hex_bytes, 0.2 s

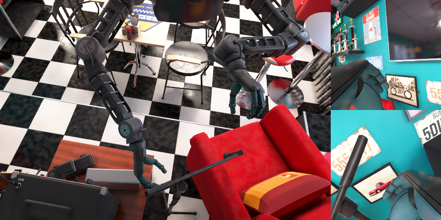R 23 886 211, 82 44 -37, -47 15 -87, 44, tips 15 17 124, 21 77 125, 4 77 125, -12 77 122. L 276 623 358, -10 67 -74, -63 53 57, 44, tips 15 -18 124, 21 -77 125, 4 -77 125, -12 -77 122. Base. Camera 1331, 4 86 50, 100 -5 0

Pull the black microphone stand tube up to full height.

84A7FD8F28008008009F180083A8078007CB8008007CB7FF8007C2800800800800800800800891800800800800800800800800800800800800800800800
